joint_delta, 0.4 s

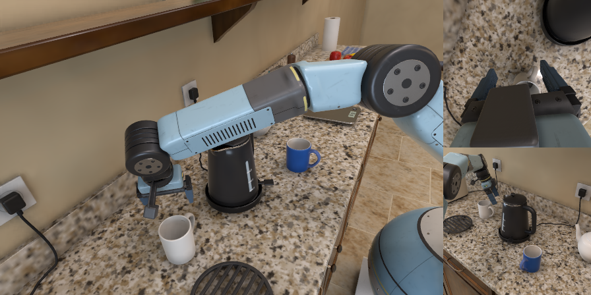R joints 69 43 18 65 -35 74 94, 496 -748 1040, -28 -23 -93, -64 77 0, 94. Camera 836 -325 1514, -68 -49 -54, -53 84 -9

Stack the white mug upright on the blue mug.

R470483498518506509529500
